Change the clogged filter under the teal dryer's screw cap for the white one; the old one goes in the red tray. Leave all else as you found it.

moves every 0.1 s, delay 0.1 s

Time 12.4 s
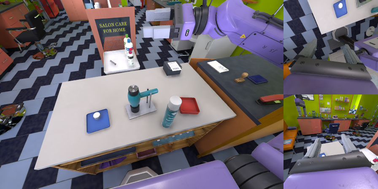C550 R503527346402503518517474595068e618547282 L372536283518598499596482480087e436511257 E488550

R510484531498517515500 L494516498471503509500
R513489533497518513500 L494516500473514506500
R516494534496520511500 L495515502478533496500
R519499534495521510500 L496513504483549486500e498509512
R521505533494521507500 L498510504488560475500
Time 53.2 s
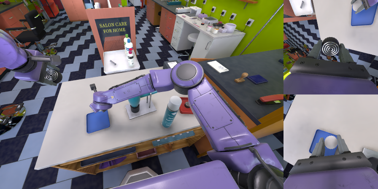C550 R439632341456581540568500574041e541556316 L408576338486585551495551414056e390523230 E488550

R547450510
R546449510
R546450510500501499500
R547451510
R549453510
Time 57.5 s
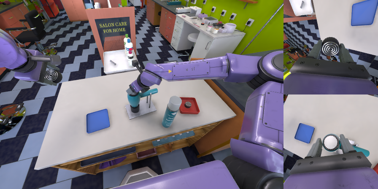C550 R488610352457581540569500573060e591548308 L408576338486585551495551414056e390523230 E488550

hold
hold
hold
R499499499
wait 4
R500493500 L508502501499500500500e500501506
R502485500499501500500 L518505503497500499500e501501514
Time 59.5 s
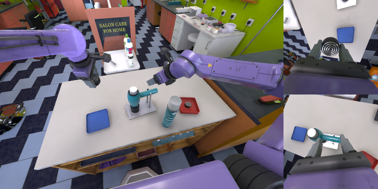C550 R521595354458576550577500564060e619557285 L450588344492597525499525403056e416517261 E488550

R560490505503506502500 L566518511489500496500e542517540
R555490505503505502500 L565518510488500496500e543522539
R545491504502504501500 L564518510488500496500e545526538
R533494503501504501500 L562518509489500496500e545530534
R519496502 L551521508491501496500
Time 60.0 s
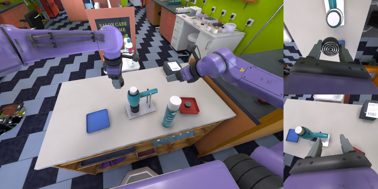C550 R543591356460572556581500558060e628571272 L477596349497600508500508400056e435526277 E488550

L538525506493500497500
L521527503
L509526501
L501522500
L499518500
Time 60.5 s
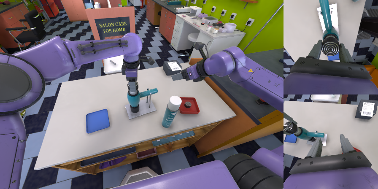C550 R547590356461572557582500557060e629572271 L490606350500600500500500400056e443534283 E488550

R500500500 L499515500
L500513500
L500509500
hold
hold
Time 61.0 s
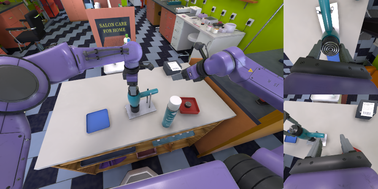C550 R547590356461572557582500557060e629572271 L490611350500600500500500400056e443535284 E488550

hold
hold
hold
L500501500500514500500
L499501500500529500500e490507505
L499501500500547500500
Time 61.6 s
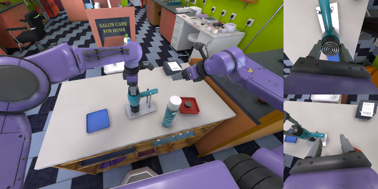C550 R547590356461572557582500557060e629572271 L490611351500600500493500400056e442536285 E488550

L499501500500559500500
L499501501500566500500e482516509
L500501501500569500500
L500501501500569500500
L500501501500570499500e484519508
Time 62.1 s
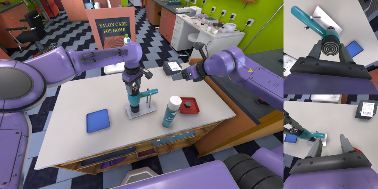C550 R547590356461572557582500557060e629572271 L490611350499600499421499439056e436542288 E488550

L500501501501570499500
L500501501501570499500e485520508
L501501502500570499500
L501501502500570499500e488522507
L501501502500570499500
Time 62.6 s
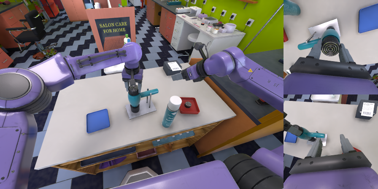C550 R547590356461572557582500557060e629572271 L490611350499600499405499532056e432550291 E488550

L501501501501570498500e489522507
L501501501500570498500
L501501501500570498500e491523505
L501501501500570498500
L502501500500570498500e494524505
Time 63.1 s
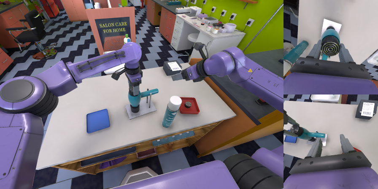C550 R547590356461572557582500557060e629572271 L489612350498600500484500599056e429558293 E488550

L502501500500570498500
L502501500500570498500e496525504
L501501500500570498500
L501501500500570499500e498523503
L501501499500569499500
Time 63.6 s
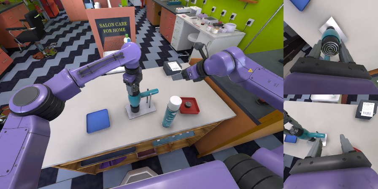C550 R547590356461572557582500557060e629572271 L490612350499600500567501574056e428566295 E488550

L501501500499569499500e500524501
L501501500499570499500
L501501500499570499500e504525502
L500501500499570499500
L500501499500570499500e505524501
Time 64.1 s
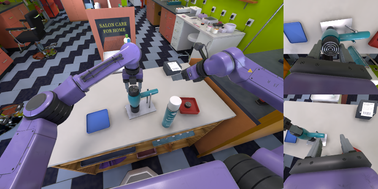C550 R547590356461572557582500557060e629572271 L490612350499600500599501486056e429575295 E488550

L500501499500570499500
L500501499500569499500e507523500
L500501500500569500500
L500501500500567500500e509520499
L500501500500560500500
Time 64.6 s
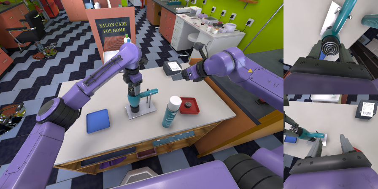C550 R547590356461572557582500557060e629572271 L490612350500600500542500409056e432583296 E488550

L499501500500550500500e508516499
L499501500500535500500
L499501501500523500512
L499500501500512500500
hold
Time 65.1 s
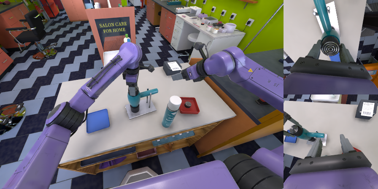C550 R547590356461572557582500557060e629572271 L490612350500600500484500401068e434587295 E488550

hold
L500499499500497499500
L500499500500484500500
L500499500500468500500e495493500
L500500500500450500500
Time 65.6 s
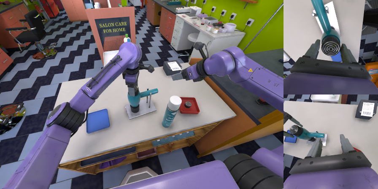C550 R547590356461572557582500557060e629572271 L490612350500600500490500401068e434586295 E488550

L500500500500438500500
L500500500500431500500e489481500
L500499500500429500500
L500499500500428500500e492483499
L500499500500428500500
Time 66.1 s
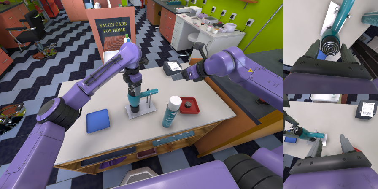C550 R547590356461572557582500557060e629572271 L490612350500600500571500430068e430578296 E488550

L500500500500428500500
L499500500500428500500e494478499
L499500500500428500500
L499500499500428500500e496481498
L500499500500428500500
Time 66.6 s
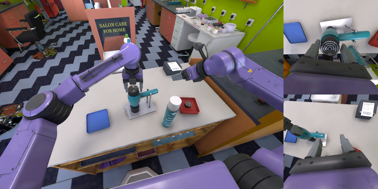C550 R547590356461572557582500557060e629572271 L490612350500600500597500525068e428570295 E488550

L500499500500428500500e500481498
L500499500500428500500
L500500500500428500500e501481497
L500500500500428500500
L500500500500428500500e502480495
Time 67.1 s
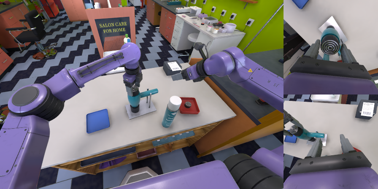C550 R547590356461572557582500557060e629572271 L490612350500600500529500596068e428561294 E488550

L500500500500428500500
L499500499500428500500e504479495
L500499499500428500500
L500499499500428500500e506481495
L500499500500427500500
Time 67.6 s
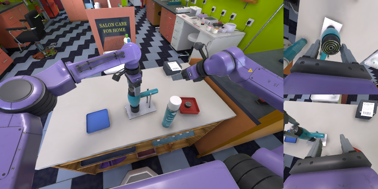C550 R547590356461572557582500557060e629572271 L490612350500600500433500574068e430552292 E488550

L500500500500427500500e508483494
L500500500500428499500
L500500500500430499500
L500499500500440500500e509484493
L499499500500454500500
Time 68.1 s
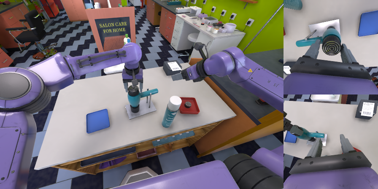C550 R547590356461572557582500557060e629572271 L490612350500600500402500482068e434544289 E488550

L500500500500472500500
hold
hold
L499499500500499500460
L499499500500500500460
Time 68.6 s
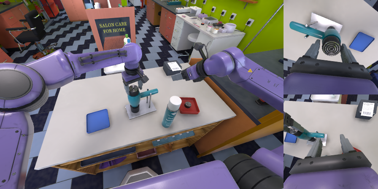C550 R547590356461572557582500557060e629572271 L490612350500600500413500451062e435543288 E488550

L500499500500500500490
L500499500500500500490
L500499500500500500490
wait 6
L500499499
hold
hold
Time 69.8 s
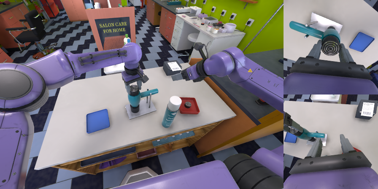C550 R547590356461572557582500557060e629572271 L490612350500600500413500450057e435543288 E488550

hold
L500499499500514500500
L500500499500529500500
L500500499500547500500e491513505
L499500500500557500500
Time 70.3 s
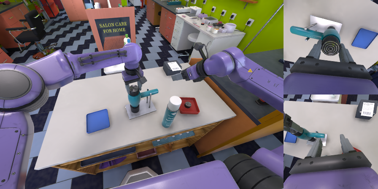C550 R547590356461572557582500557060e629572271 L490612350500600500403500474057e434544289 E488550

L499500500500564500500e488520507
L499500500500566500500
L500500500500567500500e490522507
L500500500500566500500
L500500500500562500500
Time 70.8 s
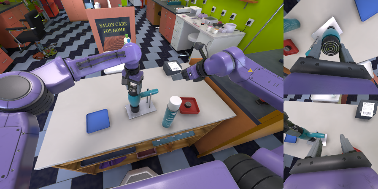C550 R547590356461572557582500557060e629572271 L490612350499600499427500569057e430552292 E488550

L500500500500557499500e494516504
L500500500501548499500
L501500500501541499500
L501500500501533499500e496510502
L501500500501529500500
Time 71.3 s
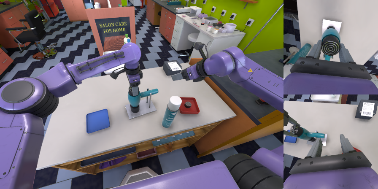C550 R547590356461572557582500557060e629572271 L490612350500600499478501598057e429557293 E488550

L501500500501527500500
L500500500501526500500
L500500501501525499500e497510502
L500500501501525499500
L500500501501525499500
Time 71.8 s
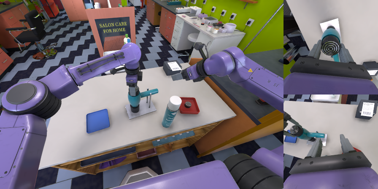C550 R547590356461572557582500557060e629572271 L490612350499600499516501599057e428561294 E488550

L500500501501525499500
L501500501501525499500
L501500500501526499500e498510502
L501500500501526499500
L501500500501526499500
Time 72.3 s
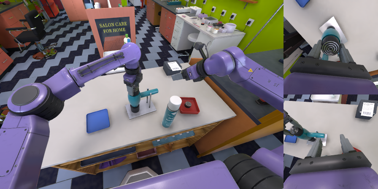C550 R547590356461572557582500557060e629572271 L490612350499600499550501587057e428564294 E488550

L501500501501525499500
L501500501501525499500
L501500501501526499500e498511501
L501500500501525498500
L501500500501521498500
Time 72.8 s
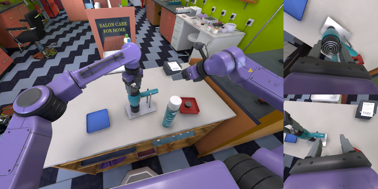C550 R547590356461572557582500557060e629572271 L489612351499600499576501565057e428567295 E488550

L500500499500499500500
hold
hold
hold
hold
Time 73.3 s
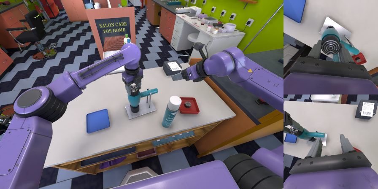C550 R547590356461572557582500557060e629572271 L490612350499600500576501565057e428567295 E488550

L499501501499506501500
L499501501499511501500
L499501500500512501500
hold
hold
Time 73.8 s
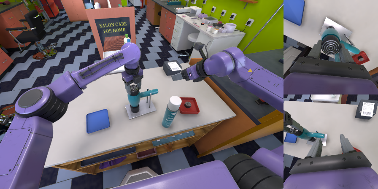C550 R547590356461572557582500557060e629572271 L489612351499600500581501559057e428567295 E488550

hold
hold
L499500500500500500500
hold
hold
hold
L500500500500500500521
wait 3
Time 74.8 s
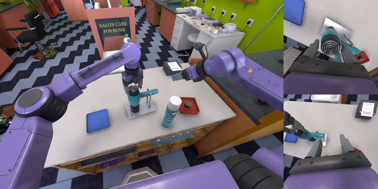C550 R547590356461572557582500557060e629572271 L489612351499600500581501558078e428567295 E488550

L500497500500501500500
L499491500500503500500
L498480500
L495467499502503500500
L491460495506501499500e485481494
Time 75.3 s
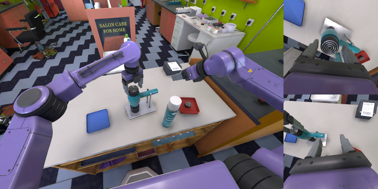C550 R547590356461572557582500557060e629572271 L489607351499600500583501556078e428564294 E488550

L482464489512500497500e464486490
L474472484517500496500e447496485
L468480481520500495500
L467483480520500495500
L468485480520500495500
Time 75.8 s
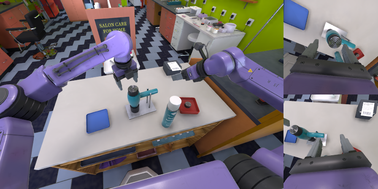C550 R547590356461572557582500557060e629572271 L481596346503598520583486555078e409561288 E488550

L470486481520500495500
L472486481520500496500e452511469
L474487483517500496500e460512471
L479490486513500497500
L485493491509500498500
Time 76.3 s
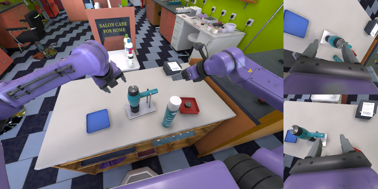C550 R547590356461572557582500557060e629572271 L469590339510588546581466548078e390565276 E488550

hold
hold
L500500500
hold
hold
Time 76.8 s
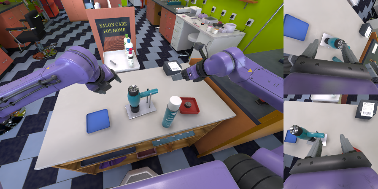C550 R547590356461572557582500557060e629572271 L466589337511585551581462546078e387566274 E488550

hold
hold
hold
L500501501
hold
hold
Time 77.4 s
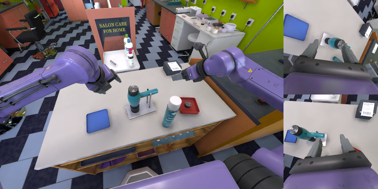C550 R547590356461572557582500557060e629572271 L466589337511585551581463546078e387566274 E488550

L499500500
hold
hold
hold
hold
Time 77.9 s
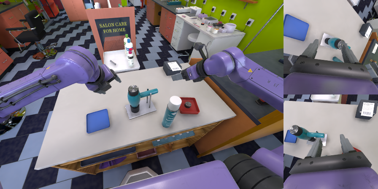C550 R547590356461572557582500557060e629572271 L466589337511585551581463546078e387566274 E488550

hold
hold
hold
hold
hold
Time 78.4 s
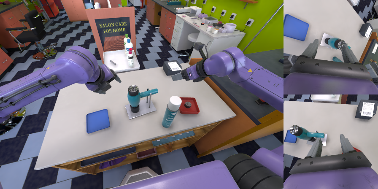C550 R547590356461572557582500557060e629572271 L466589337511585551581463546078e387566274 E488550

done
